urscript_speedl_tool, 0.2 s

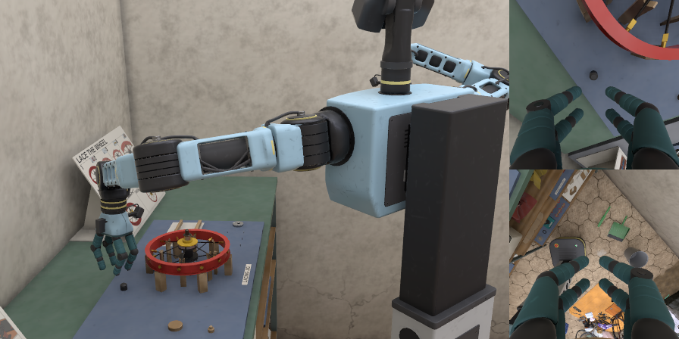R 401 350 1557, 0 100 0, 80 0 59, 13, tips 19 -14 131, 19 15 131, -19 15 131, -19 -14 131. L -346 594 1162, -5 99 -9, 82 -1 -57, 31, tips 19 23 131, 19 -25 132, -19 -24 132, -19 25 131. Base. Camera 683, -1 30 95, 100 2 0

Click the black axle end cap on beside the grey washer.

speedl(in_tool([0.000, 0.000, 0.000, 0.00, 0.00, 0.00]), a=5) # right
rq_move(226) # right
set_thumb([0.000, 0.000, 0.000]) # right
set_index([0.000, 0.000, 0.000]) # right
set_middle([0.000, 0.000, 0.000]) # right
set_ring([0.000, 0.000, 0.000]) # right
speedl(in_tool([0.014, -0.002, 0.081, 0.00, 0.00, 0.00]), a=5) # left
rq_move(230) # left
set_thumb([0.000, -0.051, -0.020]) # left
set_index([0.000, 0.076, -0.030]) # left
set_middle([0.000, 0.078, -0.030]) # left
set_ring([0.000, -0.076, -0.030]) # left
set_base([0.000, 0.000, 0.00])
